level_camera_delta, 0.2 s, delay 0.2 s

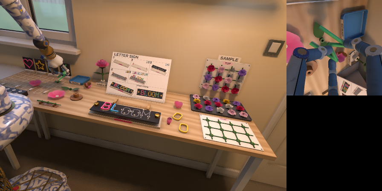R -504 420 998, 12 87 47, 73 -41 56, 31, tips 0 -12 142, 28 12 146, -26 10 145. Base. Camera 550, 4 48 88, 100 -8 0

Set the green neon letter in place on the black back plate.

R548497470495485487485t500501499i486496495m511499497 B500500500
